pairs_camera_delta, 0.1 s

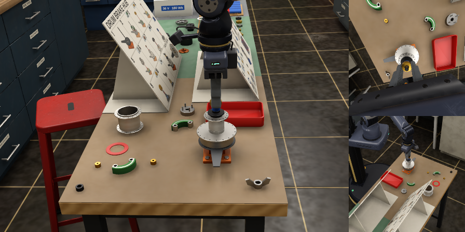R 92 -37 947, 6 87 48, 7 -49 87, 24. Camera 573, -7 -87 -48

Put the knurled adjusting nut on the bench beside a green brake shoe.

position x=-1 y=+0 z=+0 rotation rx=-1.6 ry=-25.0 rz=-13.6 grip=-24
